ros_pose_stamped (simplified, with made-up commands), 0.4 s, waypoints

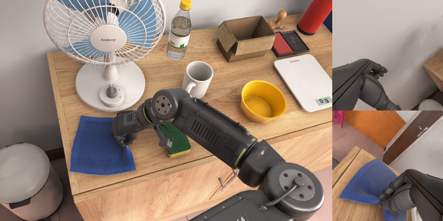R 398 -302 32, 1 5 -100, 31 95 6, 0, tips 14 30 105, 20 41 105, 3 40 105, -11 38 102, -23 40 92. L 579 -15 356, 0 0 -100, -100 0 0, 81, tips 13 10 103, 18 -89 104, 3 -90 105, -11 -90 102, -24 -88 86. Camera 64 -219 731, 47 -27 -84, -33 -94 12
right_pose: {position: {x: 0.3982, y: -0.3021, z: 0.0319}, orientation: {x: 0.155, y: 0.988, z: 0.028, w: 0.002}}
right_gripper: {position: 0.0000}
right_thumb: {thumb_x: 0.0142, thumb_y: 0.0303, thumb_z: 0.1050}
right_index: {index_x: 0.0198, index_y: 0.0413, index_z: 0.1053}
right_middle: {middle_x: 0.0031, middle_y: 0.0403, middle_z: 0.1051}
right_ring: {ring_x: -0.0106, ring_y: 0.0379, ring_z: 0.1020}
right_little: {little_x: -0.0227, little_y: 0.0395, little_z: 0.0919}
left_pose: {position: {x: 0.5787, y: -0.0153, z: 0.3559}, orientation: {x: -0.708, y: 0.706, z: 0.002, w: 0.000}}
left_gripper: {position: 0.0806}
left_thumb: {thumb_x: 0.0127, thumb_y: 0.0103, thumb_z: 0.1033}
left_index: {index_x: 0.0177, index_y: -0.0890, index_z: 0.1043}
left_middle: {middle_x: 0.0033, middle_y: -0.0895, middle_z: 0.1052}
left_ring: {ring_x: -0.0105, ring_y: -0.0901, ring_z: 0.1021}
left_little: {little_x: -0.0237, little_y: -0.0879, little_z: 0.0857}

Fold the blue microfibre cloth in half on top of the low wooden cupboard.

right_pose: {position: {x: 0.4186, y: -0.2429, z: 0.0565}, orientation: {x: 0.164, y: 0.980, z: -0.111, w: -0.019}}
right_thumb: {thumb_x: 0.0149, thumb_y: 0.0499, thumb_z: 0.0973}
right_index: {index_x: 0.0167, index_y: 0.0299, index_z: 0.1004}
right_middle: {middle_x: 0.0041, middle_y: 0.0360, middle_z: 0.1025}
right_little: {little_x: -0.0226, little_y: 0.0395, little_z: 0.0919}
left_pose: {position: {x: 0.5788, y: -0.0151, z: 0.3554}, orientation: {x: -0.708, y: 0.706, z: 0.001, w: 0.000}}
